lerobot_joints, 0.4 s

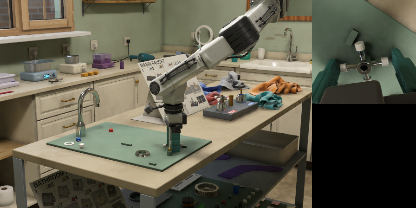R joints -83 79 125 99 -71 -58 130, 640 207 25, 0 0 -100, -41 91 0, 85. Torso joints 585. Base. Camera 272 1689 529, 27 -94 -23, -96 -28 0
{"j1.pos": -82.9, "j2.pos": 78.6, "j3.pos": 124.9, "j4.pos": 99.4, "j5.pos": -70.7, "j6.pos": -58.4, "j7.pos": 130.2, "grip.pos": 91, "t1.pos": 584.6, "forward.pos": 0.0, "left.pos": 0.0, "turn_left.pos": 0.0}

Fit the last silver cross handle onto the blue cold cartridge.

{"j1.pos": -82.9, "j2.pos": 78.6, "j3.pos": 124.9, "j4.pos": 99.4, "j5.pos": -70.6, "j6.pos": -58.4, "j7.pos": 130.1, "grip.pos": 71, "t1.pos": 584.6, "forward.pos": 0.0, "left.pos": 0.0, "turn_left.pos": 0.0}
